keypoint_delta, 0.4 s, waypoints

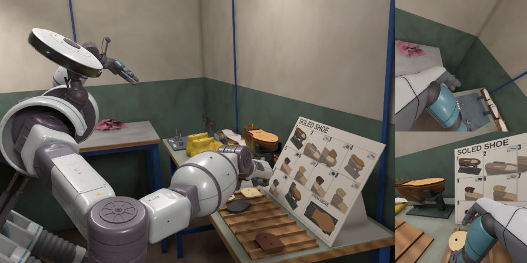R 158 476 1162, -17 76 62, 97 1 25, 49, tips 21 11 153, 21 105 155, 9 54 93. L -351 136 1897, 80 58 -15, 5 -31 -95, 119, tips 21 14 152, 30 -130 154, 6 -130 154. Base. Camera 531, -1 23 97, 100 6 0

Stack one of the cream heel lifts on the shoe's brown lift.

R502526500496501499505500502t500500500i500499500m500500499 L500500500 B500500500
